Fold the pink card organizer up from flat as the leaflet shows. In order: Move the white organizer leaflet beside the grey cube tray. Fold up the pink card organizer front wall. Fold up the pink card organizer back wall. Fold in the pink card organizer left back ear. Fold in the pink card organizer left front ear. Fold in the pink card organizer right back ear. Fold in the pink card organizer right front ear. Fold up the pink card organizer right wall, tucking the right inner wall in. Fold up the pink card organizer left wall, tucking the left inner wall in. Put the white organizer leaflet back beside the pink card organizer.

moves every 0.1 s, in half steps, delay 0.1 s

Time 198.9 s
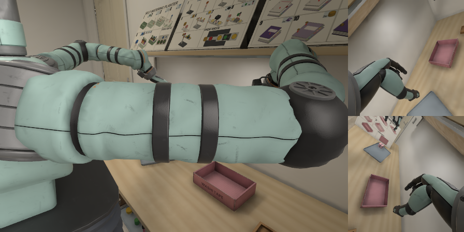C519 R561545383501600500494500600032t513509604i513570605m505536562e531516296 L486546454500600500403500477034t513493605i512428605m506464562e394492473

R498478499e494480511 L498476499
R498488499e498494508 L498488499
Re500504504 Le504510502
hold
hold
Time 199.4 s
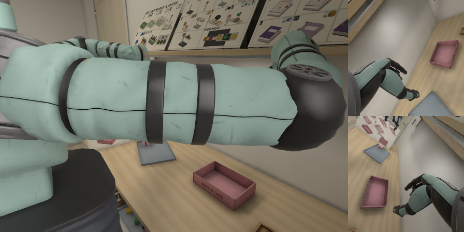C519 R561542383500600500494500600032t513509604i513570605m505536562e530511298 L486542454500600500403500477034t513493605i512428605m506464562e394489473

hold
L497494496
Lt500501500i500499500m500500501
Lt499504500i501495500m499499508
Lt500510500i503489500m498490527
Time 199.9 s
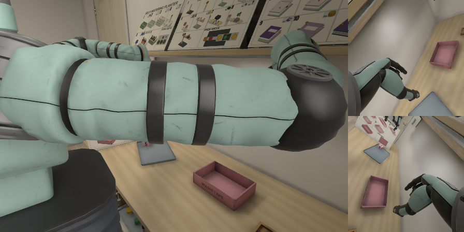C519 R561542383500600500494500600032t513509604i513570605m505536562e530511298 L487542454500600500403500477035t513493605i512427605m506464563e394489473

Lt500514499i504489500m498465539
Lt500513499i504488499m499454532
Lm500459516
Lt500504499m500476502
hold
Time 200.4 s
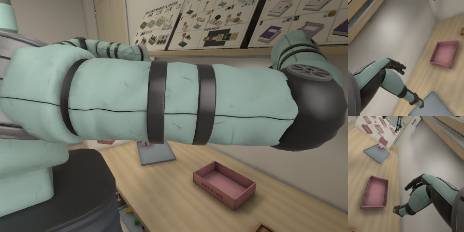C519 R561542383500600500494500600032t513509604i513570605m505536562e530511298 L487542454500600500403500477081t513510604i517411604m503417606e394489473

Lm500496499
L498496499m500498500
hold
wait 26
L460498544499480502500t500490501i500509501m500506500
L420498588497458505500t500485501i500514501m500512500
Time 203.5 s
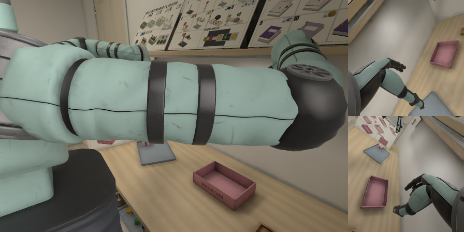C519 R561541383500600500494500600032t513509604i513570605m505536562e530511298 L487542454500600500403500477081t513511603i517411604m503410605e394489473

L405498603496450507500t500485501i500514501m500512500
L404498605498450508500t500488500i500512500m500512500
L406502606498450508500t500495500i500505500m500512500
L408504605496450507500t500495500i500504500m500505500
L408506605497450505500i500503500m500505500
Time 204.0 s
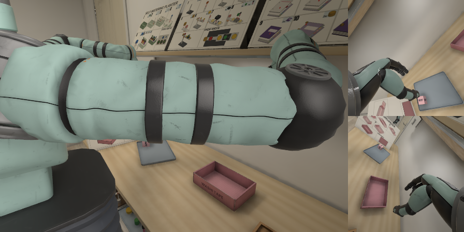C519 R561541383500600500494500600032t513509604i513570605m505536562e530511298 L463543481495600496422494438051t513492605i517430605m503428605e373486471

L407506604495450504500t500495500m500499500
L405508603494450506500t500499500m500502500
L404512605495450504500t500497500i500503500m500502500
L406516606495450504500t500501500i501500500m500502500
L406516606495450504500
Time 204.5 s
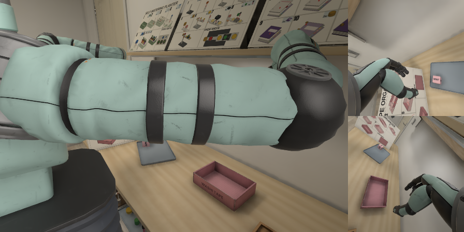C519 R561541383500600500494500600032t513509604i513570605m505536562e530511298 L438546510495599487458487410044t513488605i517433605m503431605e361485467

L407518604496448503500i500499500
L407522604495448502500
L405526603495450502500e537520520
L407528600495452502500e549526522
L421524587497458501500
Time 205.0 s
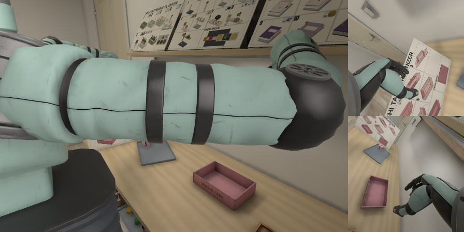C519 R561541383500600500494500600032t513509604i513570605m505536562e530511298 L412552539501598479505479402044t513489605i518433605m503432605e365489469

L433522573500466500500
R500498496 L440520563500470500500
L462512541499480502500
L486504513501492503500
L498498499504498502500
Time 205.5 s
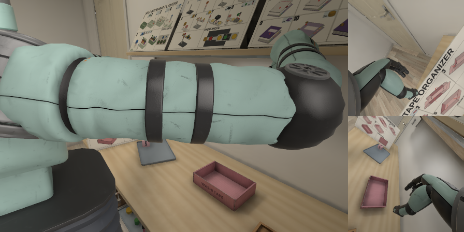C519 R561541383500600500494500600032t513509604i513570605m505536562e530511298 L396558557509597476533475409044t513489605i518433605m503432605e382501475

hold
hold
hold
hold
L500496496
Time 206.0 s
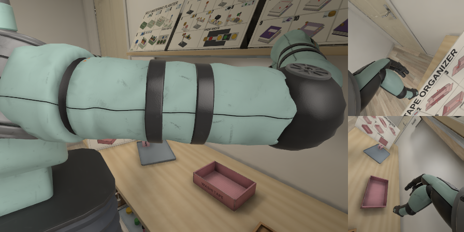C519 R561541383500600500494500600032t513509604i513570605m505536562e530511298 L395559558509597477535476409044t513489605i518433605m503432605e382501475

L501492494
L499492493
hold
hold
hold
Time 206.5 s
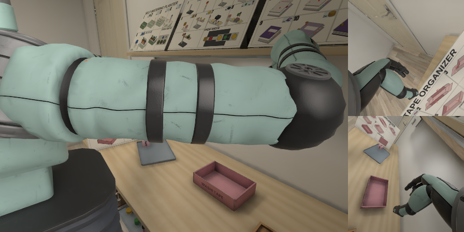C519 R561541383500600500494500600032t513509604i513570605m505536562e530511298 L395559558508597478534476409044t513489605i518433605m503432605e381501474

L510522482t500496500i500504500m500504500
L517546468t500495500i500505500m500505500
L514540471t500495500i500505500m500505500
L507526479t500496500i500505500m500505500
L507522483t500496500i500506500m500505500
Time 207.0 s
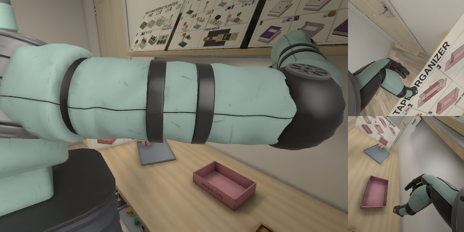C519 R561541383500600500494500600032t513509604i513570605m505536562e530511298 L398565554508597478535476409037t513486605i518436606m503436605e377500474

L507520483t500496500i500506500m500505500
L507520483t500495500i500506500m500505500
L505518487t500495500i500506500m500505500
L503510490t500495500i500506500m500505500
Lt500495500i500506500m500505500
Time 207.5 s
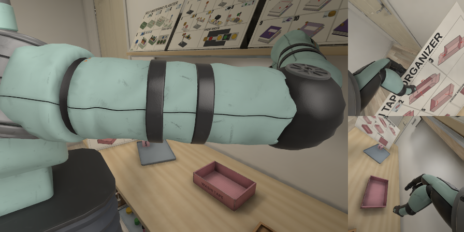C519 R561541383500600500494500600032t513509604i513570605m505536562e530511298 L400573551508597478535476409021t513479605i518446606m503444605e375501474

Lt499495500i500506500m500505500
Lt499495500i500506500m500505500
Lt500495500m500505500
Lt500494500i500501499m500505500
Lt500494500m500505500
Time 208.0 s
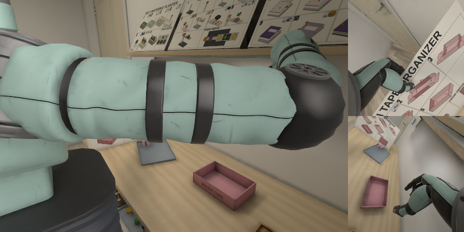C519 R561541383500600500494500600032t513509604i513570605m505536562e530511298 L400574550509597477535476409007t513472605i518453606m503452605e375501474

Lt500494500m500505500
Lt500497499i500502499m500501499
Lt502485493i499512495m500505496
Lt504472484i498521490m501510493
Lt506464476i498526485m501514491
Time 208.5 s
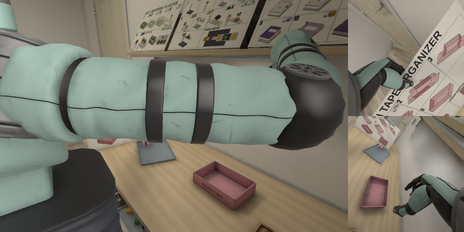C519 R561541383500600500494500600032t513509604i513570605m505536562e530511298 L400574550509597477534476409000t513467605i518453605m503455606e375501474

Lt505466477m501513492
Lt504467478m500514492
hold
Lt504468479
L497492496
hold
L497492496
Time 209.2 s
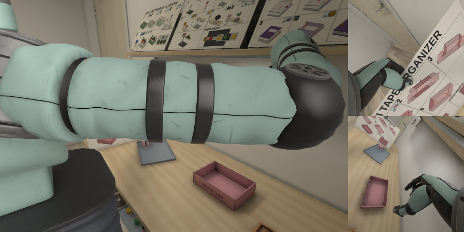C519 R561541383500600500494500600032t513509604i513570605m505536562e530511298 L400574550509597477534476409000t514464603i518454605m504456605e375501473

hold
hold
hold
L510482478
L522472460
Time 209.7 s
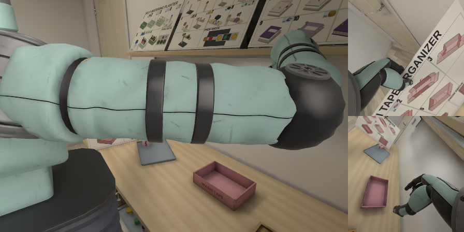C519 R561541383500600500494500600032t513509604i513570605m505536562e530511298 L400573550508597477535476409000t514464603i518454605m504456605e375501473

L528466449
L529464447
L526458453
L521450461
L514436471
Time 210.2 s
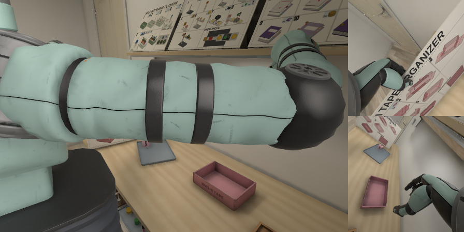C519 R561541383500600500494500600032t513509604i513570605m505536562e530511298 L407564538508597478535477409000t514465604i518455605m504456605e367492470

L510428478
L515430467498506499500
L525438450498512499500
L531454435498516499500
L538468427498518499500
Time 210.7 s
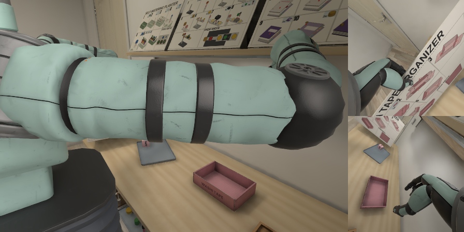C519 R561541383500600500494500600032t513509604i513570605m505536562e530511298 L412548528507597478529477407000t514465604i518455605m504457605e361486467

L542482418497520501500
L545490413497522501500
L548494408498526499500
L550494400498526499500
L553494395498528499500
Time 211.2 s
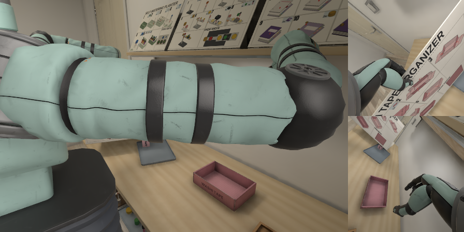C519 R561541383500600500494500600032t513509604i513570605m505536562e530511298 L424546506502597477509477403000t514465604i518455605m504457605e357483464

L558494390498530499500
L561494385498530499500
L562496383497530501500e542498519
L561496380497532501500e553494520
L562494379498532499500
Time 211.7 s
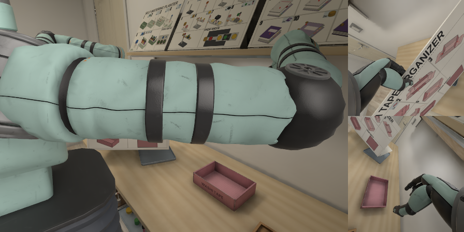C519 R561541383500600500494500600032t513509604i513570605m505536562e530511298 L438546479496597477485477404000t514465604i518456605m504457605e362483466

L565494376498532499500
L564494378497532501500
L564496378498534499500
L563496380498534499500
L562494381498532499500
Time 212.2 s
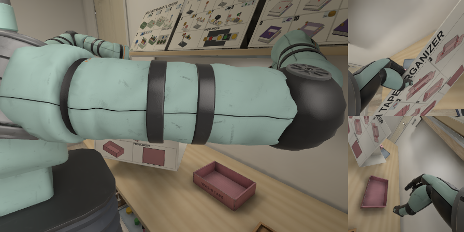C519 R561541383500600500494500600032t513509604i513570605m505536562e530511298 L458546444489597479454477414000t514465604i518456605m504457605e386483472

L561494385500532500500
L559496388498530499500
L557496392498530499500t503467479m500512493
L553496399498528499500
L550494404498526499500
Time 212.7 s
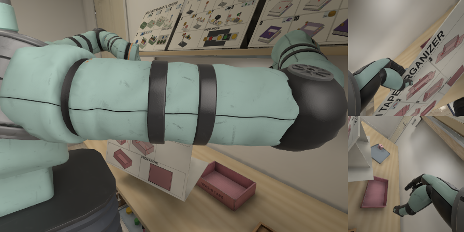C519 R561542383500600500494500600032t513509604i513570605m505536562e530511298 L474546414483597484432476431000t514465604i518456605m505457605e419482466

L547494410498526499500
L544498415498524499500e572516452
L539504424498522499500e563526455
L537512432498520499500
L533528440498518499500
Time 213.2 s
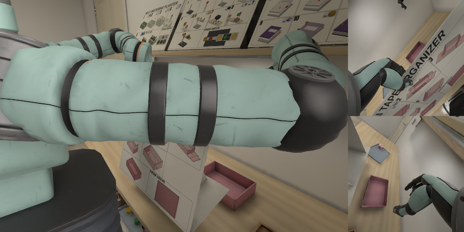C519 R562541382500600500494500600032t513509604i513570605m505536562e530511298 L487547392479597488418476447000t514465604i518456605m505457605e441484452

L526540448498514499500
L513526468499508497500
L501508489
hold
hold
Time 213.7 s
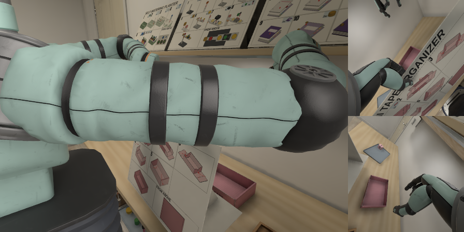C519 R562542382500600500494500600032t513509604i513570605m505536562e530511297 L492554383479597489414476455000t514465604i518456605m505457605e450490444

hold
hold
L497496501
L498498504
hold
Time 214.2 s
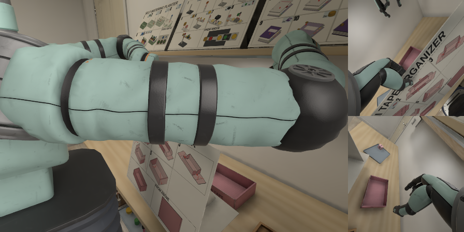C519 R562542382500600500494500600032t513509604i513570605m505536562e530511297 L492554383479597489414476455000t514465604i518456605m505457605e450490444

L496496503
hold
hold
L503526506
L513556514
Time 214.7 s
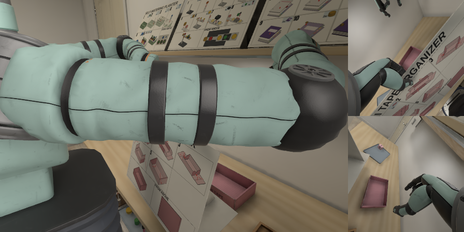C519 R561541382500600500494500600032t513509604i513570605m505536562e530511297 L492555384479597489414476455000t514465604i518456605m505457605e450491444

L522558521
L530546525e498556508
L534534530
L539526533
L534520530
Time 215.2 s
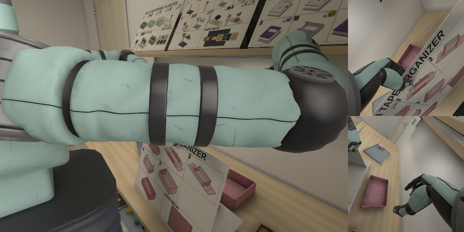C519 R562542383500600500494500600032t513509604i513570605m505536562e530512298 L501569390478597489414476455000t514465604i518456605m505457605e450504446

L525520525
L515516518
L508510511
Lm499513492
L497502501
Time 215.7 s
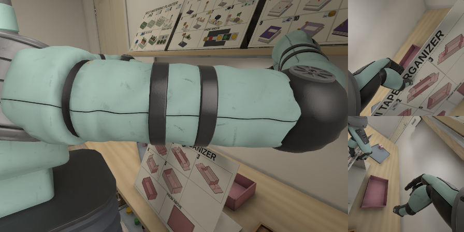C519 R562542382500600500494500600032t513509604i513570605m505536562e530511297 L507572395479597489414476454000t514465604i518455605m505456605e449509447

hold
hold
L497496501
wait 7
L497496501t502468481i498523487
Lt500484493i499512495m499506497
Lt500501500i500500499m500501500
Li500499500m500499500
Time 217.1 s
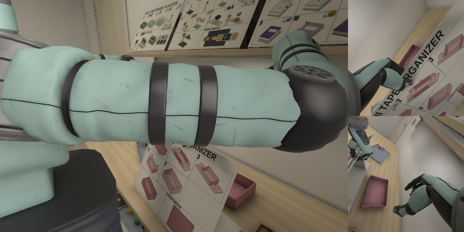C519 R562542382500600500494500600032t513509604i513570605m505536562e530511297 L507573395479597489414476455000t513465604i518455605m505456605e449509447

L496498500t500501500i500499500m500498500
Lt500501500i500499500m501498500
Lt500503499i500498499m501497499
Lt500510500i500491499m500490499
Lt499515501i500483500m499486500
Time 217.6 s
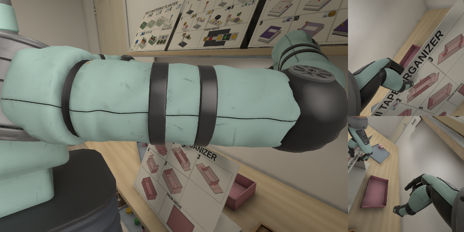C519 R561542383500600500494500600032t513509604i513570605m505536562e530511297 L507573395479597489414476455005t513469604i518451605m505452605e449509447

L497496501t499518501i499477499m499483501
Lt500516500i499477498m499486500
Lt500510500i499491500m499490500
Li500501501m499495500
Li501506501
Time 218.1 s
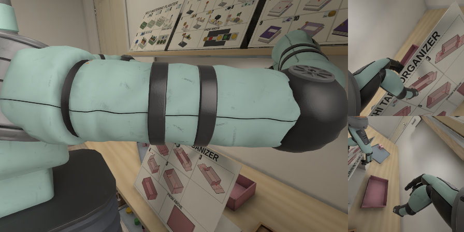C519 R561541382500600500494500600032t513509604i513570605m505536562e530511297 L507573395479597489414476455050t513490604i517425604m504431605e449509447

hold
hold
hold
L499490502
L504480505
L509468509
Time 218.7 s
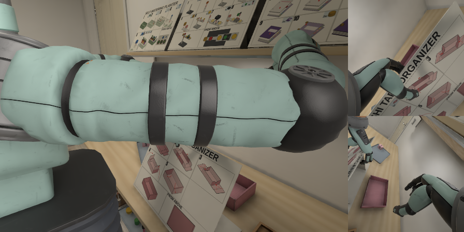C519 R561542382500600500494500600032t513509604i513570605m505536562e530511297 L508572396479597489414476455049t513491605i518430605m503430605e449509447

L515456515
L520448518
L522442519
L493432533502506496500
L447422555502516492500
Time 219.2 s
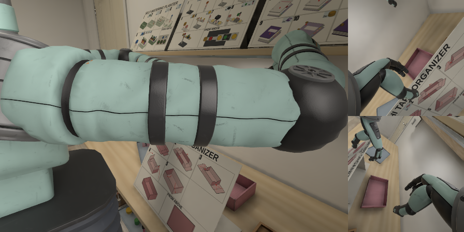C519 R561542382500600500494500600032t513509604i513570605m505536562e530511297 L513560400479597489414476455049t513491605i518430605m503430606e449502447

L409430571504520489500
L386452579505522487500
L378466582504524489500
L378472582505522491500
L410480560504516493500
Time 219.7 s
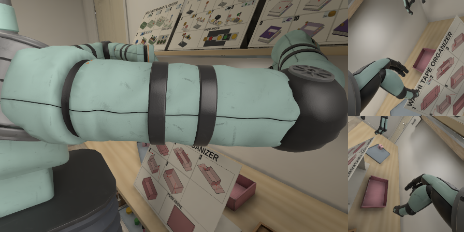C519 R561541383500600500494500600032t513509604i513570605m505536562e530511297 L490545418489599496405488471049t513491605i518430605m503430606e421494468

L459490525
L492496502501502503500
hold
hold
hold
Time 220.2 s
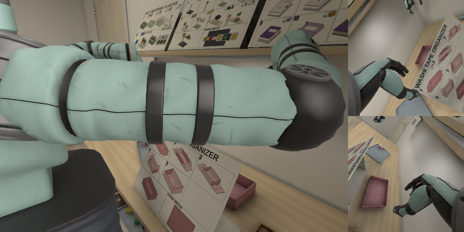C519 R561542383500600500494500600032t513509604i513570605m505536562e530512298 L479543426492600498403492478049t513491605i518430605m503430606e404493473

hold
L493498501
hold
hold
hold
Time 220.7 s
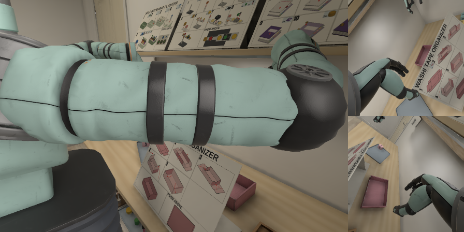C519 R561541383500600500494500600032t513509604i513570605m505536562e530511298 L478543427492600498403491478049t513491605i518430605m503430606e404493473

hold
hold
L496496498
hold
hold
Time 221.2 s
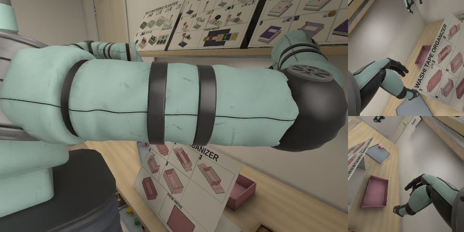C519 R561541383500600500494500600032t513509604i513570605m505536562e530511298 L479543426491600498403491477049t513491605i518430605m503430606e404493473

hold
hold
hold
hold
hold
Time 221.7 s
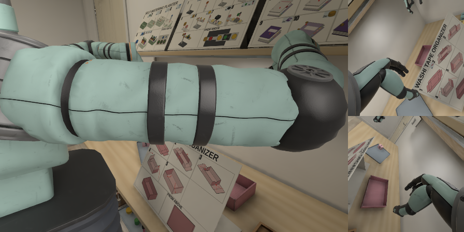C519 R561541383500600500494500600032t513509604i513570605m505536562e530511298 L479543426491600498403491477049t513491605i518430605m503430606e404493473

hold
hold
hold
hold
hold
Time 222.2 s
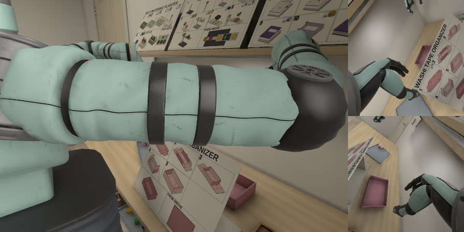C519 R561541383500600500494500600032t513509604i513570605m505536562e530511298 L479543426491600498403491477049t513491605i518430605m503430606e404493473

done
